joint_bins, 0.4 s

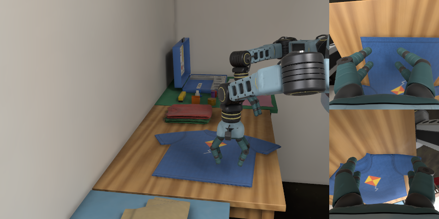R joints 73 64 -79 119 -89 86 77, 393 -207 100, -9 15 -98, -92 38 14, 112, tips 19 -66 131, 19 66 131, -19 66 131, -19 -66 131. L joints 112 48 -126 114 -84 67 56, 429 195 79, -1 0 -100, 100 -7 -1, 52, tips 19 35 131, 19 -34 131, -19 -34 131, -19 34 131. Torso joints 649. Base. Camera 397 1295 624, 20 -92 -33, -98 -21 -3

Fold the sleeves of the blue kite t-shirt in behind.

156 97 99 126 115 133 117 255 128 128 128 128 128 128 128 128 128 128 128 128 128 128 128 128 128 128 128 120 128 128 128 128 128 128 128 128 128 128 128 128 128 128 128 128
